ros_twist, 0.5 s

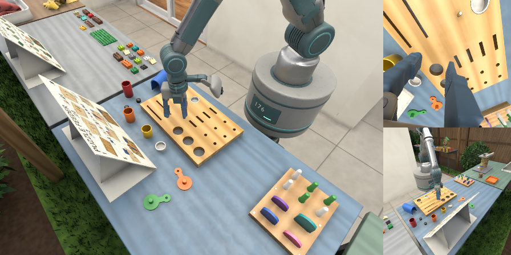R 494 -166 90, -7 8 -99, -70 71 10, 54. Base. Camera 853 294 729, -41 -47 -78, -76 65 1

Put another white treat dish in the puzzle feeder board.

twist: {linear: {x: 0.177, y: 0.076, z: -0.030}, angular: {x: 0.00, y: 0.00, z: 0.00}}
gripper: {position: 0.054}
cmd_vel: {linear: {x: 0.000, y: 0.000}, angular: {z: 0.000}}
